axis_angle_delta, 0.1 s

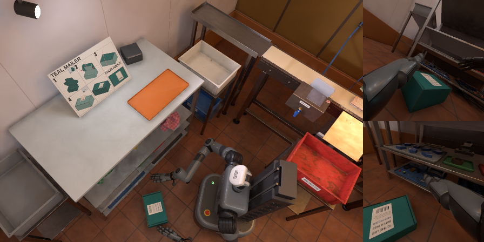R 539 6 236, 9 47 -88, 97 -24 -3, 28, tips 58 103 74, 33 143 96, 6 153 101, -22 145 97. L 391 249 124, 42 -86 -28, -90 -35 -27, 27, tips 58 -103 74, 33 -140 100, 6 -153 102, -22 -145 97. Base. Camera 428 496 2156, 5 -50 -87, -97 -24 9

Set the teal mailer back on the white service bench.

right position: 1.6 4.1 -1.6; rotation: 0.37 0.68 -0.63 12.0; thumb: 0.0 0.0 0.0; index: 0.0 0.0 0.0; middle: 0.0 0.0 0.0; ring: 0.0 -0.1 0.1
left position: -2.1 -1.1 0.4; rotation: -0.77 0.51 0.38 14.3; gripper: 2.6; thumb: 0.0 0.0 0.0; index: 0.0 -0.2 -0.4; ring: 0.0 0.0 0.0
base: 0.0 0.0 0.0
